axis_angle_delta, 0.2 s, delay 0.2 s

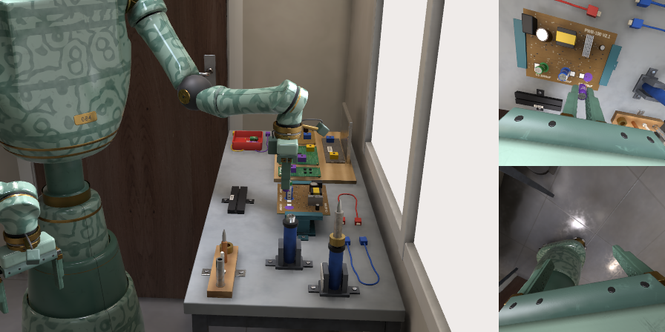R 318 -261 798, 0 0 -100, 0 -100 0, 110. L 508 315 933, -1 0 -100, 66 -75 -1, 15. Base. Camera 1349 -665 1501, -65 66 -38, 71 70 0

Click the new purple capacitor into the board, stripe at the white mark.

right position: 0.0 0.0 0.0
left position: 1.5 -0.2 -1.8; rotation: -0.13 -0.99 0.02 0.8; gripper: 0.0
base: 0.0 0.0 0.0
